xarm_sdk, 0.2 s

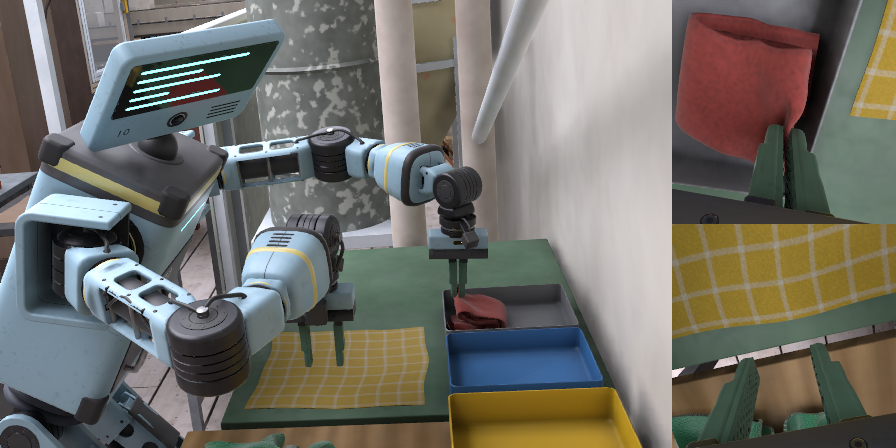R 410 -193 98, -1 1 -100, 100 -1 -1, 40. L 638 125 72, -5 1 -100, -100 0 5, 4. Base. Camera 599 -1442 720, -11 95 -30, 99 9 -9
right.set_servo_cartesian([409.9, -192.8, 98.2, -179.2, -0.3, 89.3])
right.set_gripper_position(309)
left.set_servo_cartesian([638.0, 124.6, 72.4, 177.4, 0.4, -90.0])
left.set_gripper_position(31)
base.move(0.0, 0.0, 0.0)

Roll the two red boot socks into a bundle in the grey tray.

left.set_servo_cartesian([634.7, 125.7, 72.4, 176.9, 0.5, -90.0])
left.set_gripper_position(1)
